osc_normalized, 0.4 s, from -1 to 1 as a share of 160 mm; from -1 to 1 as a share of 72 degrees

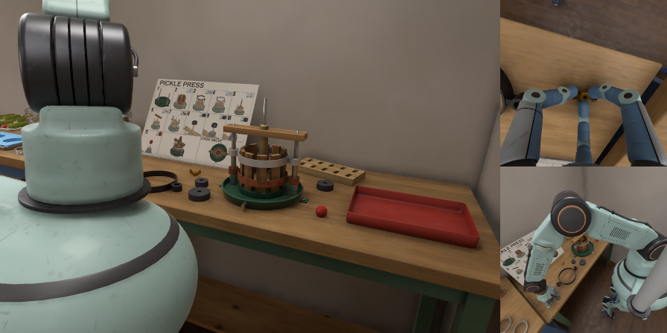R 342 415 13, 0 0 -100, 25 97 0, 18, tips 0 -19 143, 14 8 142, -13 8 142. Base. Camera -321 -384 366, 86 39 -32, 42 -91 2

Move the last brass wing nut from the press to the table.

[0.001, 0.001, 0.029, 0.000, 0.000, 0.000, 0.22, 0.000, -0.111, 0.016, 0.109, 0.062, 0.022, -0.118, 0.062, 0.022, 0.000, 0.000, 0.000]
